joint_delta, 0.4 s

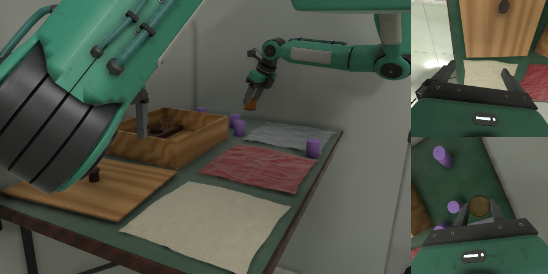R joints -9 38 7 101 34 -69 12, 498 -515 92, 42 -7 -91, -16 -99 0, 48. L joints 17 41 -42 123 43 -103 53, 406 216 152, 0 0 -100, 0 -100 0, 110. Torso joints 786. Base. Camera -95 666 371, 53 -79 -31, -83 -56 1

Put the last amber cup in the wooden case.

R524507489561497436534498 L500500500499500500500500 B500500500
